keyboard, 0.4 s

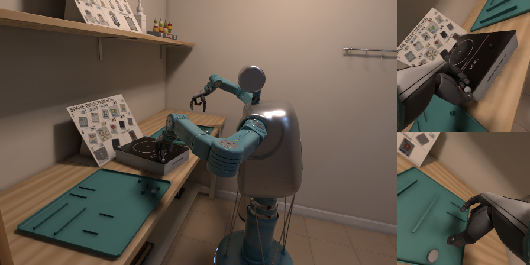R 17 357 1547, 0 100 0, -89 0 46, 44, tips 18 1 124, 24 84 125, 5 34 76. L -127 449 940, 0 100 0, 69 0 -72, 22, tips 15 -28 125, 24 -65 126, 7 -65 125. Base. Camera 529, 2 32 95, 100 -6 0

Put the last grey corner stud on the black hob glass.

R> x1 L> a30 r22 s46 e12 z6 thumb 0 3 0 index 0 -3 0 middle 0 -2 0
